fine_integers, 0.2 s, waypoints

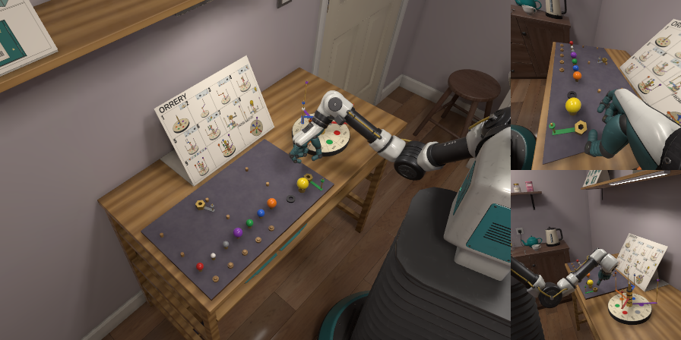R 512 -197 874, -25 28 -93, 74 67 0, 22, tips 16 21 107, 17 72 107, 7 43 74, -10 40 66, -21 39 60. Base. Camera 218 726 1902, 31 -59 -75, -88 -47 0
51218,-19713,87362,-11260,-25384,-2226,2153,1632,2132,10680,1685,7226,10733,652,4345,7403,-965,4044,6587,-2121,3918,5955,0,0,0

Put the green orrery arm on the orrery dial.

51136,-19686,85581,-11268,-25407,-2225,2157,1629,2140,10678,1683,7230,10728,653,4346,7413,-965,4043,6597,-2102,3920,5962,1,-1,1
